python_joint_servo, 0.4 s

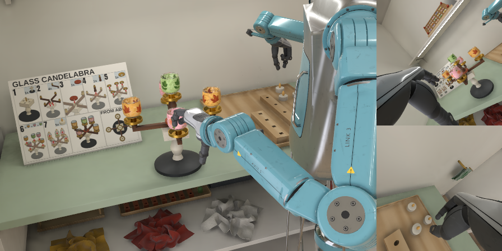R joints -19 48 41 87 14 -107 99, 159 -713 159, 0 1 -100, -72 -69 -1, 8, tips 15 30 124, 15 64 126, 7 43 74. L joints 4 46 -24 134 45 -35 -2, 389 107 254, 38 -42 -83, -55 61 -56, 96, tips 15 12 123, 21 -106 124, 4 -106 125. Torso joints 419. Base. Camera 195 1049 763, 18 -88 -44, -98 -17 -8
right.servo_j([-0.324, 0.837, 0.712, 1.511, 0.248, -1.859, 1.730])
right.gripper.move(0.008)
right.move_thumb(0.015, 0.030, 0.124)
right.move_index(0.015, 0.064, 0.126)
right.move_middle(0.007, 0.043, 0.074)
left.servo_j([0.062, 0.799, -0.421, 2.333, 0.783, -0.604, -0.030])
left.gripper.move(0.096)
left.move_thumb(0.015, 0.012, 0.123)
left.move_index(0.021, -0.106, 0.124)
left.move_middle(0.004, -0.106, 0.125)
torso.move(0.419)
base.move(0.000, 0.000, 0.000)

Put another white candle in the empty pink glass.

right.servo_j([-0.184, 0.825, 0.626, 1.293, 0.190, -1.831, 1.859])
right.gripper.move(0.009)
right.move_index(0.015, 0.063, 0.126)
